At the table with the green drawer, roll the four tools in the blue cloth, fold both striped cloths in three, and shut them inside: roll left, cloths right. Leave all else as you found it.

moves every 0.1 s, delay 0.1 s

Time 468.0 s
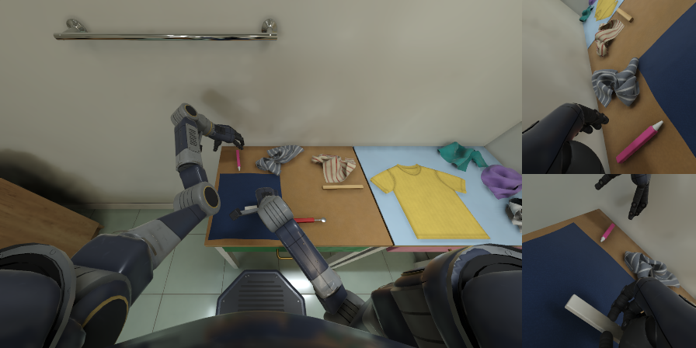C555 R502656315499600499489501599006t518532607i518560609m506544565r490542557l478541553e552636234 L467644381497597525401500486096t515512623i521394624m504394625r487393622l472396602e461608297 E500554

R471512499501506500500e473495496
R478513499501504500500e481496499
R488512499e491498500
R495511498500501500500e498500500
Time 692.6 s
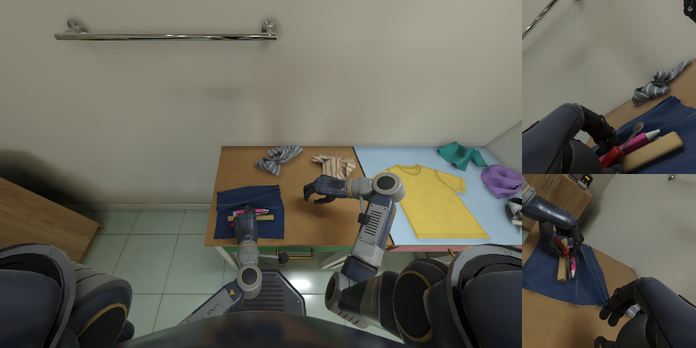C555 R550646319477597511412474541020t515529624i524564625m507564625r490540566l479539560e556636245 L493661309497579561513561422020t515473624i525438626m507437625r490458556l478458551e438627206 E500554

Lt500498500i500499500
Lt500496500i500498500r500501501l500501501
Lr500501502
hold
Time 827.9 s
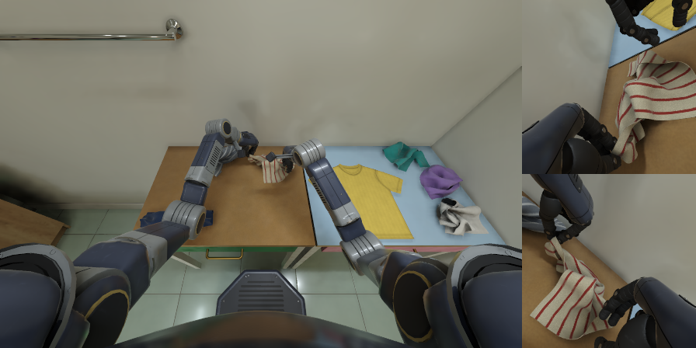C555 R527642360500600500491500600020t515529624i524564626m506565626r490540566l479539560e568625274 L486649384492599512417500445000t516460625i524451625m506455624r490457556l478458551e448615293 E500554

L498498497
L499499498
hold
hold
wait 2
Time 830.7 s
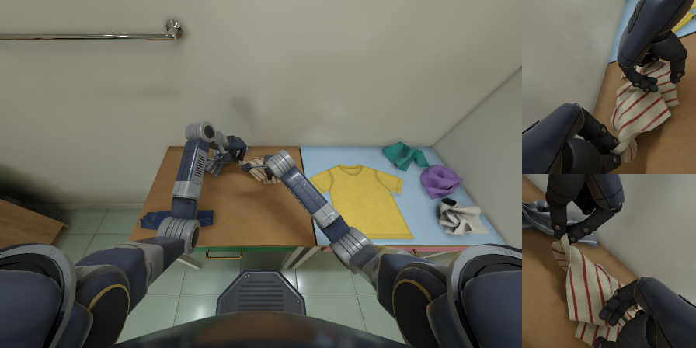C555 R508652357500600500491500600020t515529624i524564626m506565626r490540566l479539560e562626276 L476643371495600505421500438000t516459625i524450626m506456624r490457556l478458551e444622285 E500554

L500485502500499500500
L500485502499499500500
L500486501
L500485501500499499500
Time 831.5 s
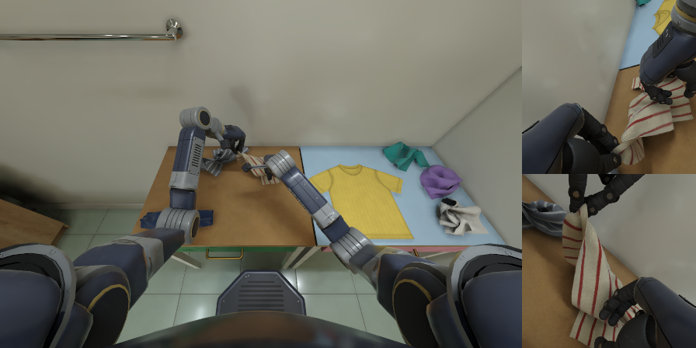C555 R508652357500600500491500600020t515529624i524564626m506565626r490540566l479539560e562626276 L476631373497600505423500436000t516459625i524450626m506456624r490457556l478458551e444617290 E500554

L501496500
hold
hold
hold
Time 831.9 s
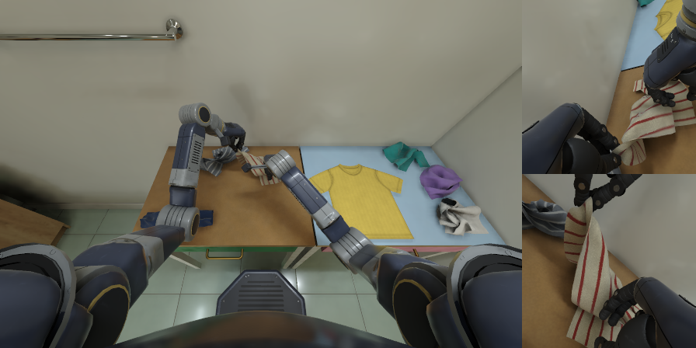C555 R508652357500600500491500600020t515529624i524564626m506565626r490540566l479539560e562626276 L476629373497600504423500436000t516459625i524450626m506456624r490457556l478458551e444617291 E500554

R498502499500502500500i500498499m500499499
R496505499500504500500t500504499i500496499m500497499r500500499l500500499
R494507499501506500500t500502500i500498500m500498500r499500500l501500500
R493509499501507500500t500503500i500498500m500499500r500500499l500500499
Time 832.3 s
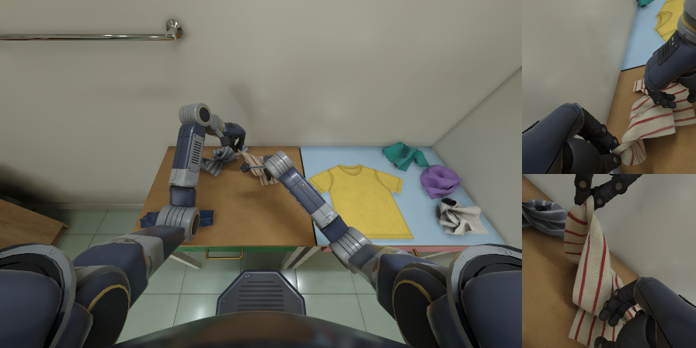C555 R508653357500600500494500600019t515529624i524563625m506564625r490540566l479539560e561626276 L476629373497600504423500436000t516459625i524450626m506456624r490457556l478458551e444617291 E500554

R493510498501507500500t501507499i499497499m500497499r500500497l500501498
R494510499501507500500t500500501i500501500m500500501r501500500l500500501
R495510499501506500500m500501500r500500501l500500501
R497509500
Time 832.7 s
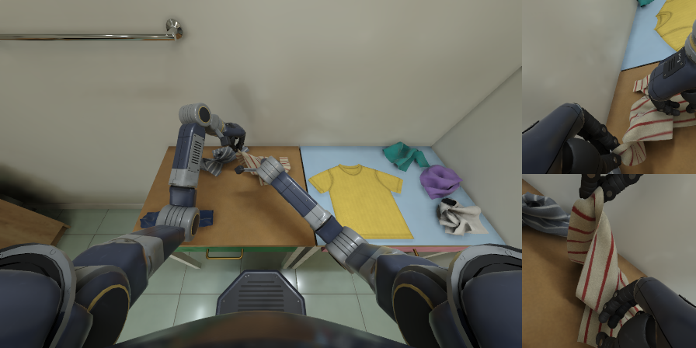C555 R504658357500600501505499600010t516535624i523560625m506561625r490540564l479539558e558626276 L476629373497600504423500436000t516459625i524450626m506456624r490457556l478458551e444617291 E500554

R498508500500501500500t500498500
R500508500
R500507500
R500507500
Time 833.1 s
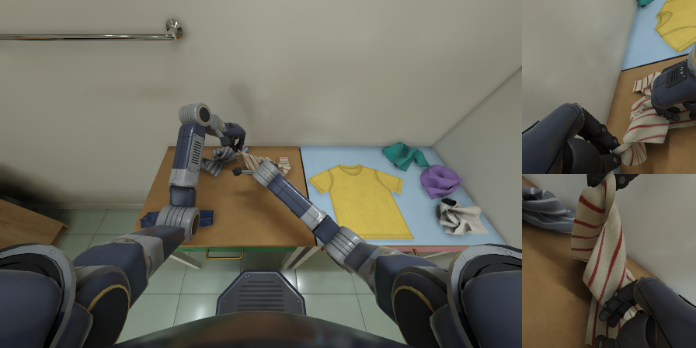C555 R503662358501600502508498600016t515531625i524562625m506563625r490540566l478539559e557626276 L476629373497600504423500436000t516459625i524450626m506456624r490457556l478458551e444617291 E500554

R500506500
R500504500
R500504499
hold
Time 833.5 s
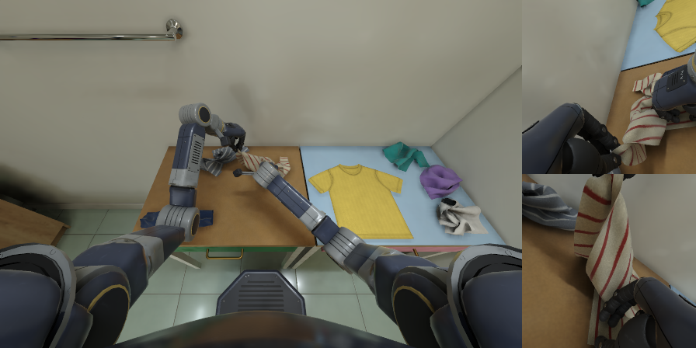C554 R503664358501600502508498600017t515531624i524562625m506563625r490540566l478539559e557626276 L476629373497600505423500436000t516459625i524450626m506456624r490457556l478458551e444617292 E500554

Rt501501500
hold
Rt501505500i500496500m500497501
Ri500495500m500496501 L500499499
Rt501506500i500495500m500495500
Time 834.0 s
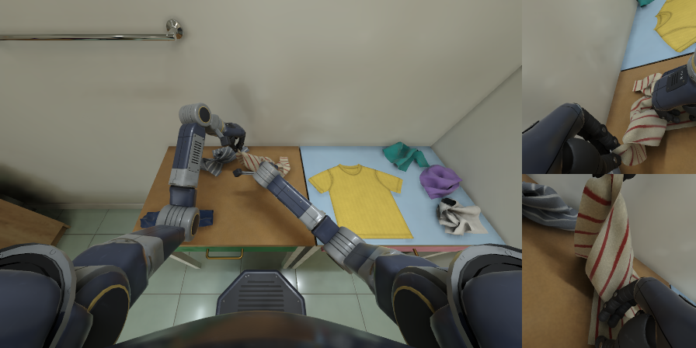C554 R503664358500600502508498600014t514532625i524561626m506561625r490540566l478539559e557626277 L476629373497600504423500436000t516459625i524450626m506456624r490457556l478458551e444617292 E500554

Rt501506500i500495500m500494500
Rt501506500i500495500m500494500
Rt501501500i500494500m500495500
Ri500494500m500494500
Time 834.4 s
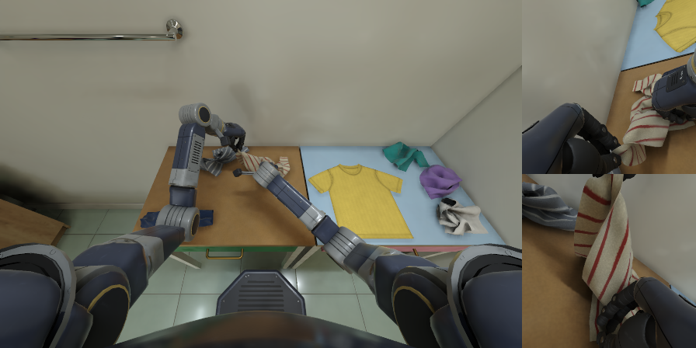C554 R503664358500600502508498600002t514537625i524555626m506554626r490540566l478539559e557626277 L476629373497600504423500436000t516459625i524450626m506456624r490457556l478458551e444617292 E500554

Ri500493499m500494500
Rm500494500
Rt501507499i499497499m500499499
Rt501512497i498497499m500497497r500500497l501500497
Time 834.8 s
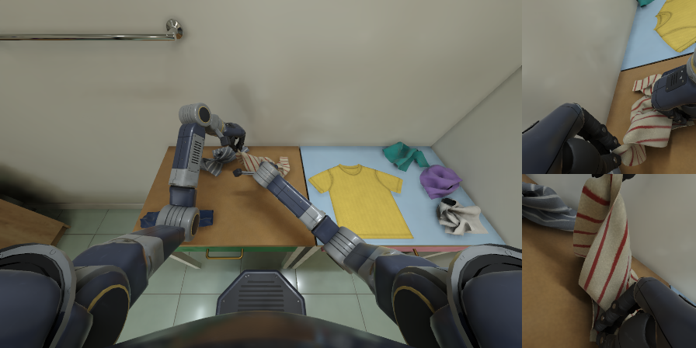C554 R503664359500600502508498600000t515535625i524547625m506549626r490540566l478539559e557626277 L476629373497600504423500436000t516459625i524450626m506456624r490457556l478458551e444617292 E500554

Rt501513496i499497499m499496497
Rr500500497
Rt501511497r500500497l501501498
Rl501501498
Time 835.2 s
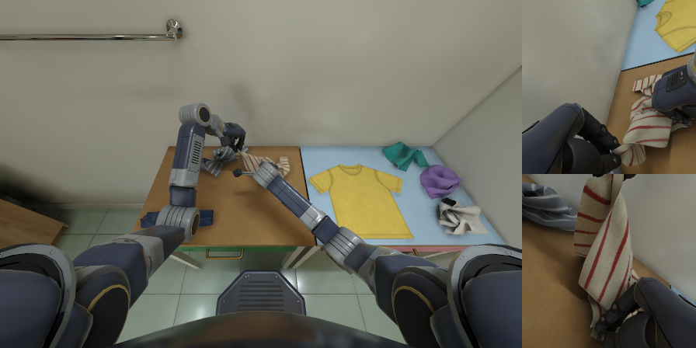C554 R503664358500600502508498600000t514538624i523546624m506550626r490540562l479539557e557626277 L476629373497600504423500436000t516459625i524450626m506456624r490457556l478458551e444617292 E500554

Rr500500497l500500498
Rr500500497l500500498
Rl500500498
Rr500501498l500501498
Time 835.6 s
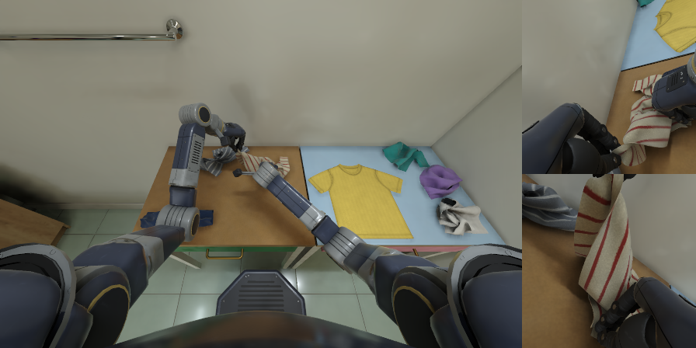C554 R503664358500600502508498600000t514539625i523546624m506551626r490540559l479540553e557626277 L476629373497600504423500436000t516459625i524450626m506456624r490457556l478458551e444617292 E500554

Rr500501498l500501498
hold
Rr500501499l500501499
hold
Rr499502499
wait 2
R501502499e503499503
R501500499
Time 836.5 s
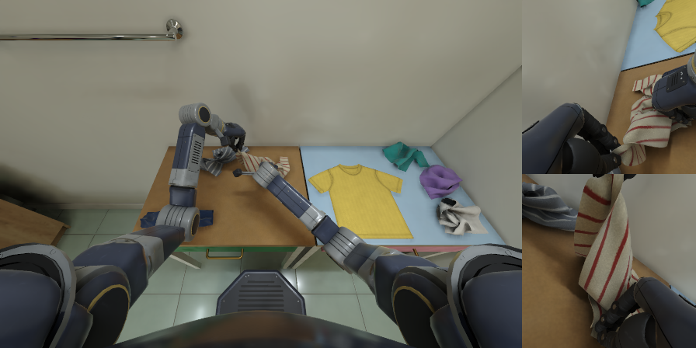C554 R503664358500600502508498600000t514539625i523546624m506551626r490543556l478542551e557626277 L476629373497600504423500436000t516459625i524450626m506456624r490457556l478458551e444617292 E500554

R502498499
R502495499 L500499499
R502492499
R502491499
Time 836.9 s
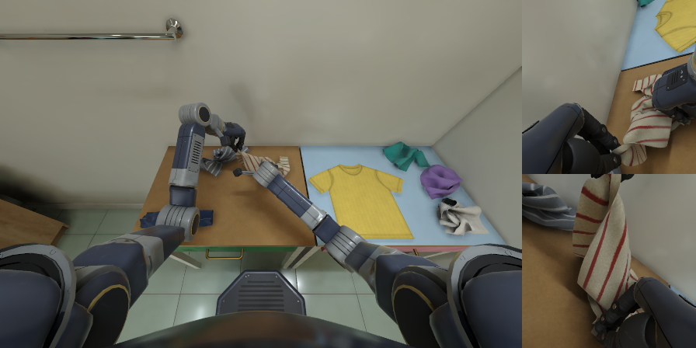C555 R504663358501600502508498600000t514539625i524546624m506551626r490543556l478542551e558626277 L476629373497600504423500436000t516459625i524450626m506456624r490457556l478458551e444616291 E500554

R502492499
R502492499500500501500
R504491498500498501500
R506491497500496501500
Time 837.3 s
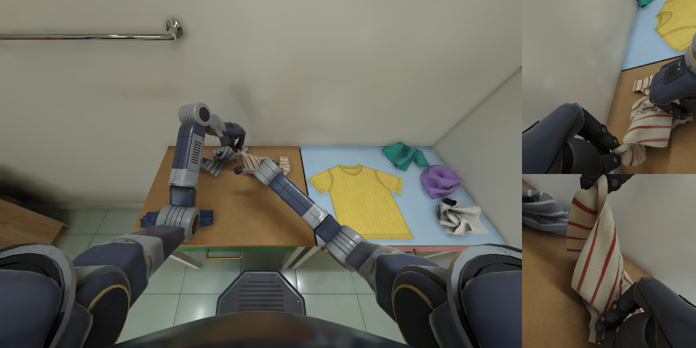C555 R504659358500600502508498600000t514539625i524546624m506551626r490543556l478542551e559625277 L476629373497600504423500436000t516459625i524450626m506456624r490457556l478458551e444617292 E500554

R507490496500496501500
R507490496500496501500
R507491497500496501500
R507491497500496501500
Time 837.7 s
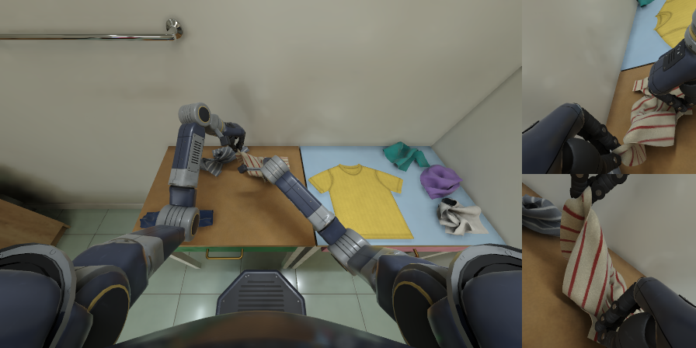C555 R507655357498600502502498600000t514540625i524546624m506551626r490543556l478542551e561626275 L476629373497600504423500436000t516459625i524450626m506456624r490457556l478458551e444617291 E500554

R506492497500496501500
R504494498500497501500
hold
hold
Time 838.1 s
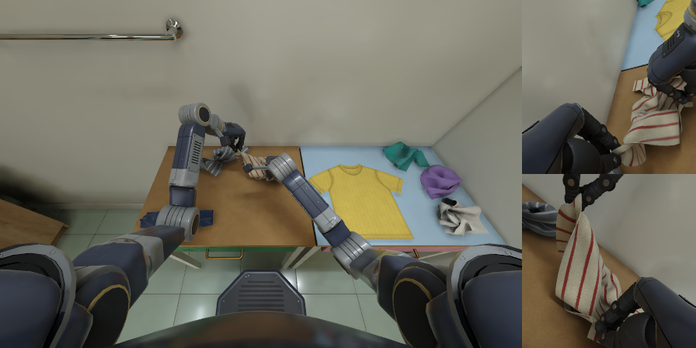C555 R509652356497600502497498600000t514540625i524546624m506551626r490543556l478542551e562627273 L476629373497600504423500436000t516459625i524450626m506456624r490457556l478458551e444617291 E500554

hold
hold
hold
R502496498501500500500 L500498498500499499500
R504493498 L499495496500497498500
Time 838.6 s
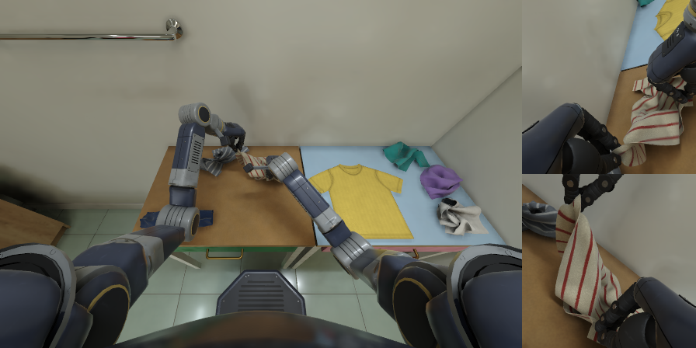C555 R509652356497600501497498600000t514540625i524546624m506551626r490543556l478542551e562627273 L476629373497600504423500436000t516459625i524450626m506456624r490457556l478458551e444617291 E500554

R506488498502499501500 L499491494501496497500
R509483498504498501500 L499488492502495495500
R510480497505498501500 L498486491502493494500
R510479497505498501500 L498486490502493495500
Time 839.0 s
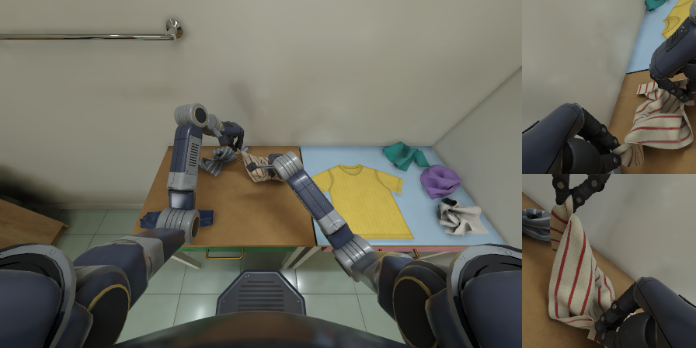C555 R512648356496600504495496600000t514540625i524546624m506551626r490543556l478542551e563627271 L476627372500600505426504432000t516459625i524450626m506456624r490457556l478458551e444618289 E500554

R511479497504497501500 L498486491503493495500
R511479498504497501500 L498486491502493494500
R510479498504498502500 L498485491502493494500
R510479498504498502500 L498486490503493494500
